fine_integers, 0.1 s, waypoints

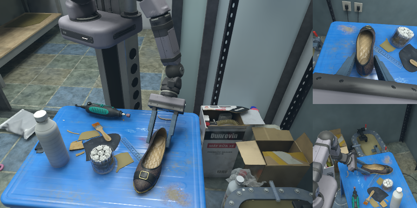R 259 488 24, 76 21 -62, 28 -96 1, 59. Camera 710 777 620, -66 -43 -62, -54 84 -1
25904,48842,2373,-26965,-3916,-13163,5865

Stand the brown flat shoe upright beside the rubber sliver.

24994,48972,5418,-26945,-4132,-13084,5006
